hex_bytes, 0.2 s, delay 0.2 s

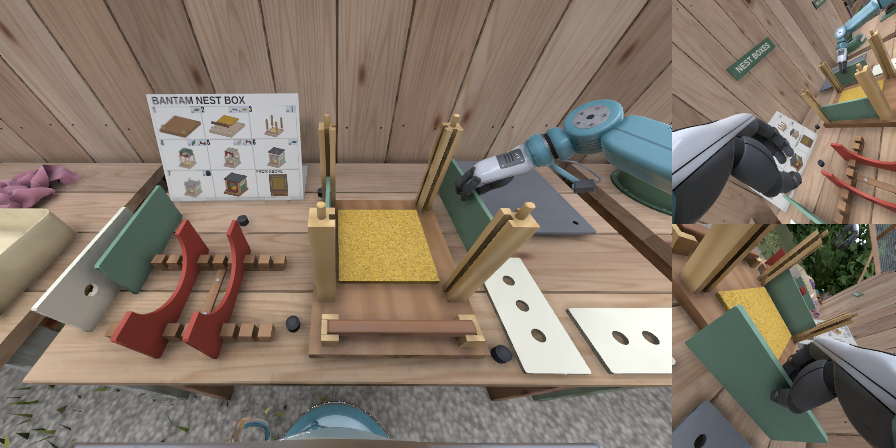R 323 364 425, -6 95 31, -100 -6 -3, 3, tips 15 38 124, 24 56 126, 6 57 125. L -399 123 205, 14 97 20, -55 25 -80, 23, tips 15 -28 124, 24 -65 125, 7 -66 125. Base. Head 0 48. Camera 495, 0 74 67, 100 0 0

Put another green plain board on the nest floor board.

800800800800800800FFF800800800800800800800800800800800800800800800C2F800800800800800800800800800800800800800800
